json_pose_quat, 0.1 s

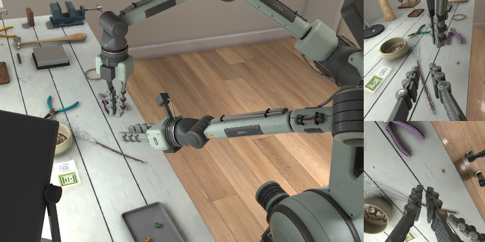R 650 -363 78, -1 0 -100, -70 72 1, 8. L 646 -257 74, 41 -77 -49, -88 -48 1, 22. Camera 921 599 781, -35 -72 -59, -92 39 7
{"right": {"position": [0.650, -0.363, 0.078], "rotation": [0.004, 0.376, -0.927, -0.003], "gripper": 0.008}, "left": {"position": [0.646, -0.257, 0.074], "rotation": [0.263, 0.743, -0.436, 0.433], "gripper": 0.022}}

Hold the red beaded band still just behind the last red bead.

{"right": {"position": [0.667, -0.363, 0.067], "rotation": [-0.001, 0.319, -0.948, -0.002], "gripper": 0.009}, "left": {"position": [0.661, -0.264, 0.064], "rotation": [0.243, 0.753, -0.390, 0.471]}}
